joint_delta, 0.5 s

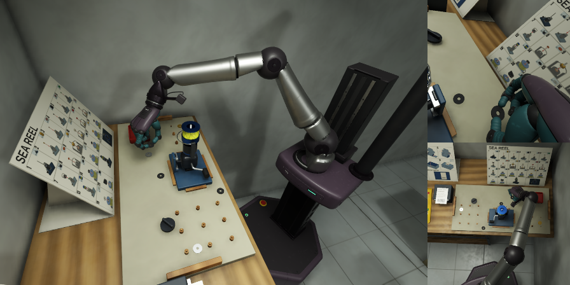R joints 54 45 21 59 22 62 -61, 588 -335 959, -3 11 -99, 97 26 0, 9, tips 18 29 107, 18 63 108, 7 44 65, -10 41 58, -22 41 53. Torso joints 576. Base. Camera 809 232 1484, -52 -57 -64, -79 61 9

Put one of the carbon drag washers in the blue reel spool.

R508282483647522485647491t500503499i501495498m500500500r500500500l500500500
